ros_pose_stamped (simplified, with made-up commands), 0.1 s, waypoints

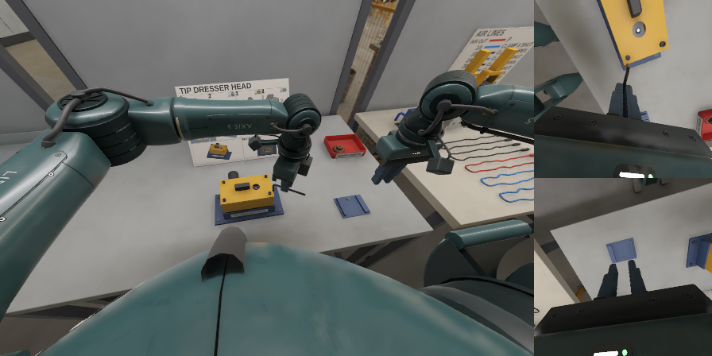R 338 -348 1051, 1 0 -100, 1 100 0, 20. L 385 -114 1011, 2 4 -100, 83 -55 -1, 4. Base. Head -10 50. Camera 105 -13 1394, 63 -11 -77, -17 -99 0
right_pose: {position: {x: 0.3376, y: -0.3478, z: 1.0507}, orientation: {x: 0.004, y: 1.000, z: -0.002, w: 0.004}}
right_gripper: {position: 0.0197}
left_pose: {position: {x: 0.3849, y: -0.1137, z: 1.0109}, orientation: {x: -0.880, y: -0.474, z: -0.016, w: 0.013}}
left_gripper: {position: 0.0037}
base: {forward: 0.0000, left: 0.0000, turn_left: 0.000}
head: {pan: -0.173, tilt: 0.873}

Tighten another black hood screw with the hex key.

right_pose: {position: {x: 0.3380, y: -0.3476, z: 1.0503}, orientation: {x: 0.006, y: 1.000, z: -0.001, w: 0.004}}
left_pose: {position: {x: 0.3890, y: -0.1055, z: 1.0009}, orientation: {x: -0.882, y: -0.470, z: -0.015, w: 0.012}}
left_gripper: {position: 0.0002}
base: {forward: -0.0001, left: 0.0001, turn_left: 0.000}
head: {pan: -0.175, tilt: 0.872}
